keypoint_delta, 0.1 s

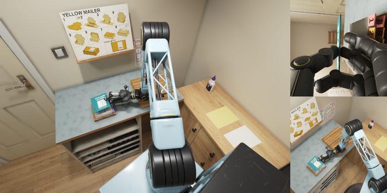R -272 794 657, -98 16 -7, 16 99 6, 0, tips 0 -10 174, 30 19 178, 0 10 175, -30 -25 119. Camera 906, 0 76 65, 100 0 0

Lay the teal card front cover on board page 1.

R499504500500500500500500500t500515493i500500500m500480491r500500500
